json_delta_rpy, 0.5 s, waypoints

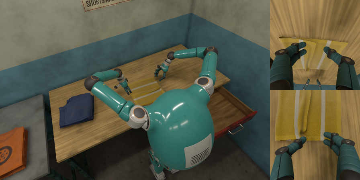R 507 -187 894, 5 48 -87, 100 -1 5, 47, tips 0 -33 145, 12 31 146, -12 31 146. L 503 125 892, 0 -25 -97, 100 1 0, 47, tips 0 33 145, 12 -32 146, -12 -31 147. Base. Camera -370 388 1871, 63 -24 -73, -43 -90 -8

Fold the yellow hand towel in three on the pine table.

{"right": {"position": {"x": 101.8, "y": 29.3, "z": 66.0}, "rotation": {"roll": -29.2, "pitch": -2.4, "yaw": -0.8}, "grip": 0.38, "thumb": {"thumb_x": 0.0, "thumb_y": -0.1, "thumb_z": -0.3}, "index": {"index_x": 0.0, "index_y": 0.2, "index_z": -0.6}, "middle": {"middle_x": 0.0, "middle_y": 0.4, "middle_z": 0.1}}, "left": {"position": {"x": 106.5, "y": -25.4, "z": 69.0}, "rotation": {"roll": 14.2, "pitch": -4.2, "yaw": -0.2}, "thumb": {"thumb_x": 0.0, "thumb_y": 0.1, "thumb_z": 0.0}, "index": {"index_x": 0.0, "index_y": -0.1, "index_z": -0.1}, "middle": {"middle_x": 0.0, "middle_y": -0.1, "middle_z": -0.1}}, "base": {"forward": 0.0, "left": 0.1, "turn_left": 0.0}}
